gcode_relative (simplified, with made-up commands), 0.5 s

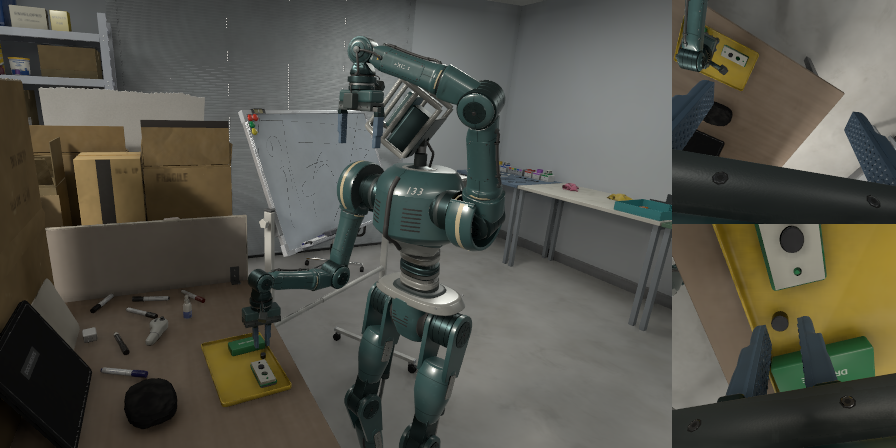R 422 -246 67, 0 0 -100, 96 -26 0, 24. L 288 1 708, 0 0 -100, 0 100 0, 110. Base. Camera 1054 777 809, -64 -71 -28, -75 66 4

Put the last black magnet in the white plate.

T1 G91 G1 X-9.7 Y-11.5 Z-27.1
